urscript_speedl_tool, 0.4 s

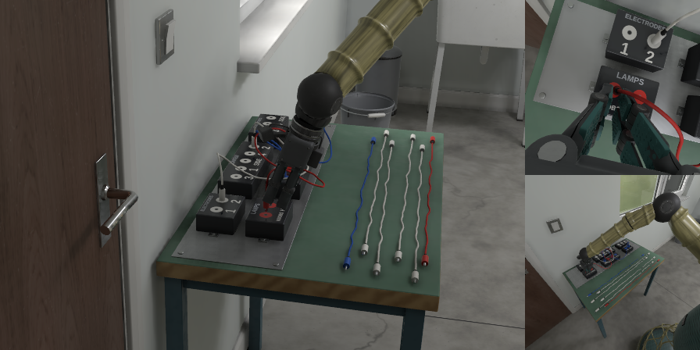R 46 712 1521, -32 95 8, 21 -1 98, 12. Camera 802, 1 40 92, 100 -2 0

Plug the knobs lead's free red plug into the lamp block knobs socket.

speedl(in_tool([-0.016, -0.001, 0.048, 0.00, 0.00, 0.00]), a=5)
rq_move(255)
